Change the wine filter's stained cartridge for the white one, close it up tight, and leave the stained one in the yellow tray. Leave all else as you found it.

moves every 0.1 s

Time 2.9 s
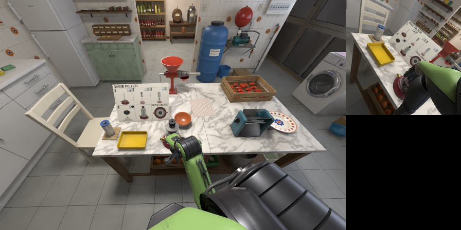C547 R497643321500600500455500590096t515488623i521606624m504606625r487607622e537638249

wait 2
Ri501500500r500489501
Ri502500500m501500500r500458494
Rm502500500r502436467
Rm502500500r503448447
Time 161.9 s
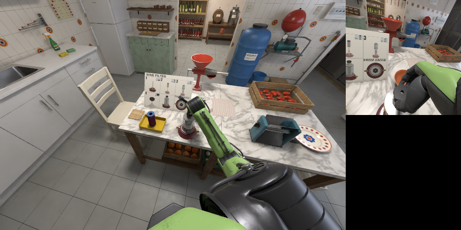C547 R527636383475594523567500574034t515521624i524571625m505570624r490541557e559623296

Rt502514497i499494499m500496500
R500500500501500501500t501505500i500498500m500499500
R499500500500499499500t500499500i500501500m500500499r500499501
R497500502493489490500t500498500i500502500m500502500
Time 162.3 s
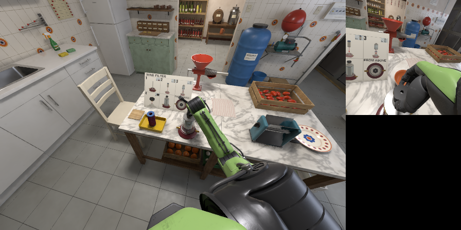C547 R527636383476595522566499576037t515519625i524572626m506571624r490542557e559623296

R496500504486476480500t500497500i500503500m500503500
R495499504485467475500t500496500i500504500m500504500
R494499502488462474500
R495500500493460475500i500503500m500501500
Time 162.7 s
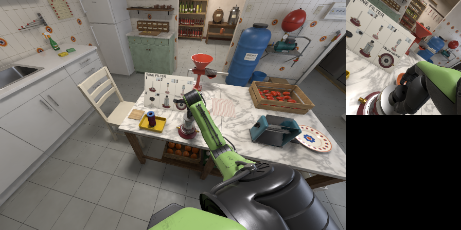C547 R526636383507600499522499598045t515516625i524576626m506575624r490541557e552621302

R496501499497459475500m500501501r500499504
R496501497501459475500t500501500m500502501r500499506
R495501496505459475500t500506500i499495500m501498501r500499508
R496502495509460475500i499494500m501496501
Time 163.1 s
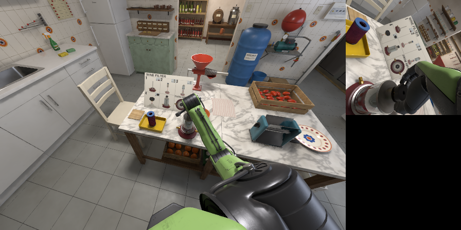C547 R526636383540590517462499593042t515518625i524574626m506575625r490540564e551624299

R497503495511464476500t500506500
R499502497508478485500t500501500i500496500m500495500
R500501500502495497500t500508498i500496499m500497499r500501499
R500500503495513509500t500516496i499491498m500494497r500500497
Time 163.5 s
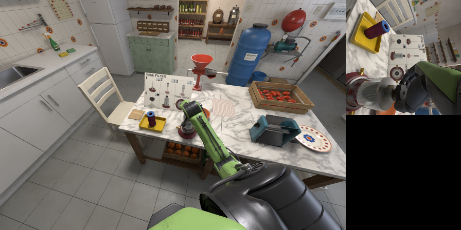C547 R526637383547581534442499581037t516520625i524572626m507572626r490540565e555626292

R501499504490527518500t501523494i499489497m499491496
R502498504490535523500r500500497
R503497504493539525500t502523495i499489498r500500497
R505498503497541525500
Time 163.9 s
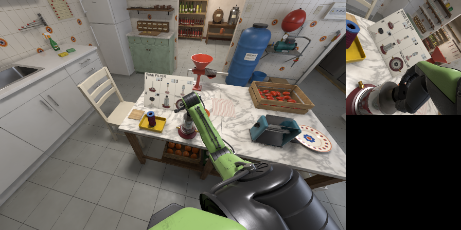C547 R526637383525597503491499600034t514521624i524570625m506571624r490540561e550623300

R505498502500542525500t503523494m500492498r500500497
R505499500504541525500t504522494r500501497
R505500499508540525500t504521495
R505500497513537526500t504519496i499491498m500493499r500501498
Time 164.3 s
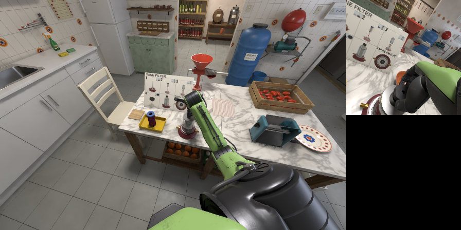C547 R526636383490599506548499588034t514521624i524570626m506571624r490541558e553621301

R504501496516531525500t503514497i499494498m500495499
R503501497512519517500t500505499i499498499m500498500r500499500
R501500499504506506500t500499500i500501500m500501500r500499501
R498500502493491491500t499498500i500502500m500502500
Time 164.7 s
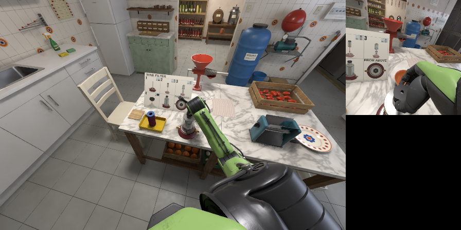C547 R527637383476594522565499576037t514520624i524571626m506572624r490540558e559623296

R496499504486477480500t500497500i500503500m500503500
R495499504485467475500t499497500i500504500m500504500
R495500502488462474500t500497500i500505500r500500503
R496500500493460475500m500502501r500500505
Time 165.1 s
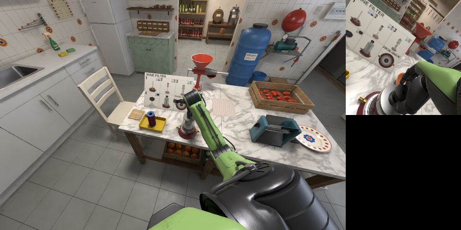C547 R526637383508600499522499598045t514516625i524576626m506576624r490540560e552621302

R496500499497459475500t501499500r500500506
R495500498501459475500t501500500
R495502496505459475500t501506500i499495500m500496500r500500503
R496503495509460475500m500495500
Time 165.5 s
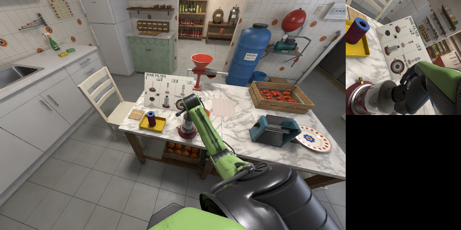C547 R526637383540590517462499593042t515518625i524575626m506575625r490540565e551623299

R497503495511464476500i500494500m500495500
R499501497508478485500t500501500i500499500m501500500
R499500500502495497500t500507499i500497499m500498499
R500499502495513509500t500514497i499492498m500494498r500500497
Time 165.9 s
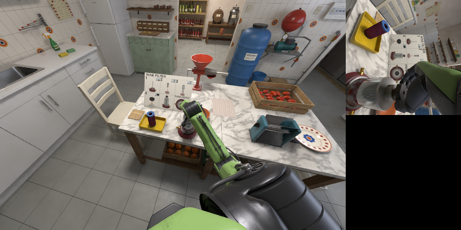C547 R525637383547582534442500582037t515521625i524573625m506573625r490540566e555626292

R500498504490527518500t501521495i499489498m499490497
R502498504490535523500r500500497
R503497504493539525500t505522495i499489498m500491498r500500497
R504497503497542525500t506523494
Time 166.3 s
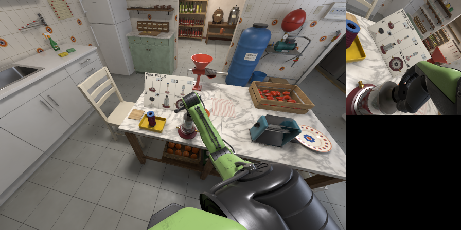C547 R526637383526597504490499599034t511521624i524570625m506571624r490540562e550623300

R505498502500542525500t508522495r500500497
R505498500504542525500t510521495i498492498m499492498r500501497
R505499499508541526500t512519496i498493498m499493498
R504500497513538527500t514517496i498494498m499493498r500501497
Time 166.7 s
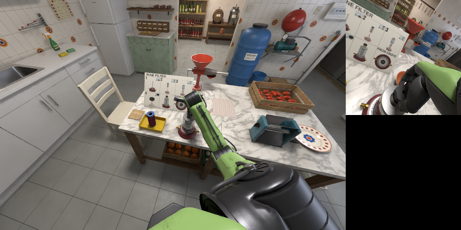C547 R526637383490599507547499588033t509522624i525570625m506572625r490541558e552621301

R505500496516532525500t514515497m500494499r500501498
R505500497511520516500t513514497
Rt514516496i498491498m499491497r500501499
R500499501501502501500t514519496i497489498m499490497r500501499
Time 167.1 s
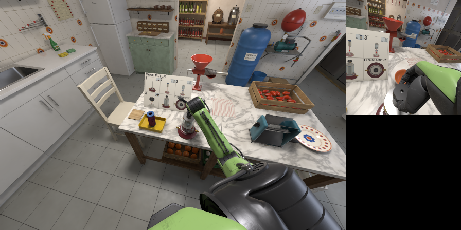C547 R526637383474594523566500575034t510522624i524571625m506572625r490542556e558623296

Rt515519496
R500499501t516521495m500490497
Rt512516497i498491498m500492498
Rt504505499i500497499m500497499
Rt500499500i500501500m500501500
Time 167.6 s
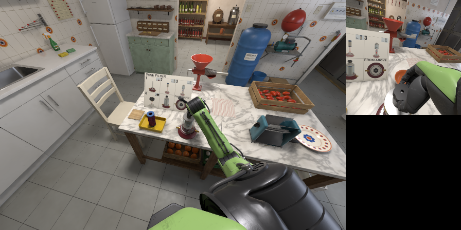C547 R526637383474594523566500575035t509522624i524571625m506572625r490543556e558623296

Rt500498500i500502500m500502500
Rt501497500i500504500m500503500
Rt501496500i500505500m500504500
Rt504490500i500509500m500509500r500498505
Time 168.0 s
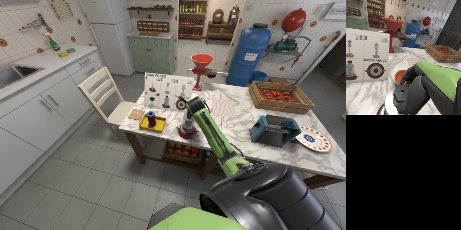C547 R526636383474594523567500574043t510518624i524576625m506576625r490543556e559623296

Rt504492501m500507500r500499505
Rt504495501r500499505
Rr500499506
R500498500t502498500i500503500m500503500
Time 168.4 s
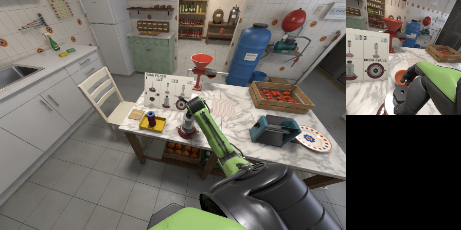C547 R527636383474594523567500574056t514511625i524582625m506582625r490541563e559623296

R500491499502503502500t501489500i500511500m500511500r500499504
R501482497504506504500t501488500i500512500m500512500
R503476489506508506500
R504473480508510507500
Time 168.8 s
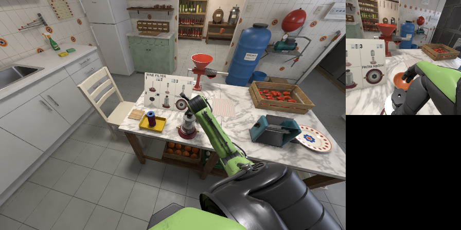C547 R527628380471590532573500568079t515500625i524594626m507594625r490540566e561622296

R506475472508509507500
R507479467509508507500
R507483465509507507500
R506484466508505507500
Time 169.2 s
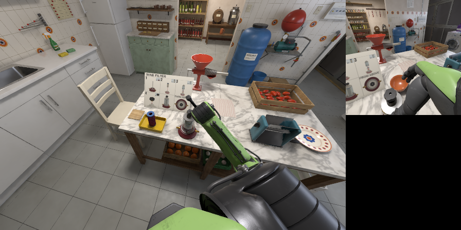C547 R530619367466581547581500559080t515499625i524594625m507594625r490540566e572621289

R504487473507503505500
R503491480505502504500
R501496490
R500499497
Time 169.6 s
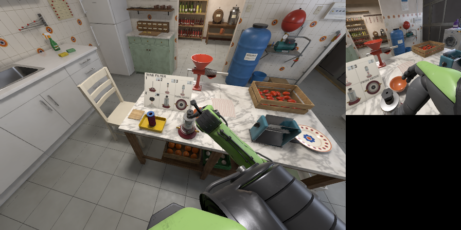C547 R531616361463577553582500557080t515499625i524594625m507594625r490540566e581618285

R499500500
hold
hold
hold
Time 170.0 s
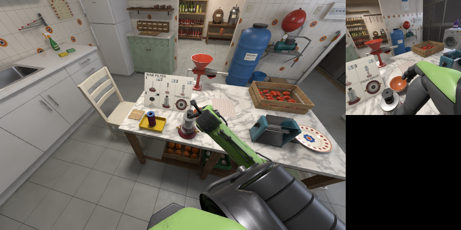C547 R531616360463577553582500557080t515499625i524594625m507594625r490540566e580618285

hold
hold
hold
hold
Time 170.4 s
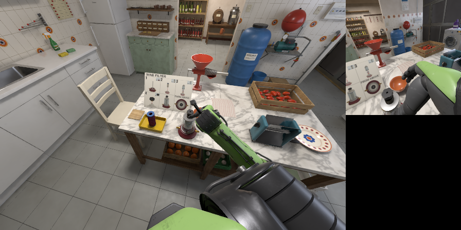C547 R531616360464577553582500557080t515499625i524594625m507594625r490540566e580618285

hold
hold
hold
hold
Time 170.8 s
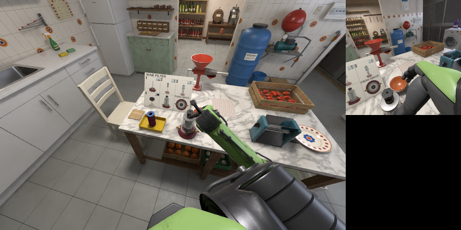C547 R531616360464577553582500557080t515499625i524594625m507594625r490540566e580618285

done
